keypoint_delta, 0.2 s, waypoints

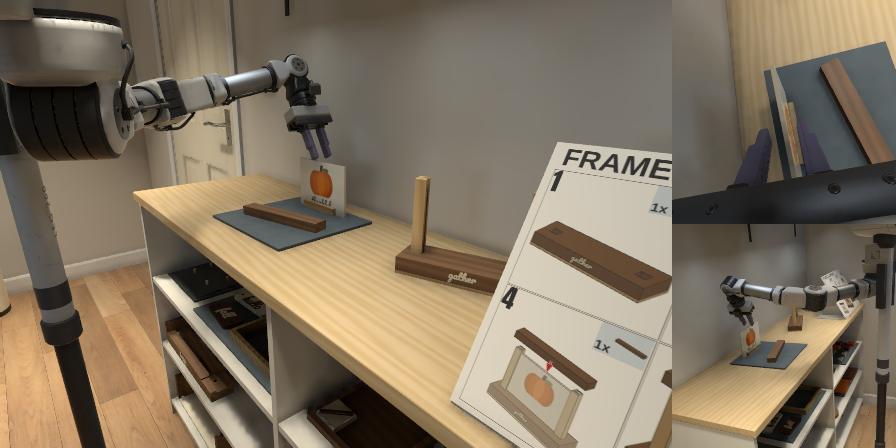R -39 172 1055, 32 87 -37, -76 0 -65, 30. Base. Camera 327, 0 32 95, 100 0 0

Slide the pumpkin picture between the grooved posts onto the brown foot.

R512534486500500500500500500 B500500500
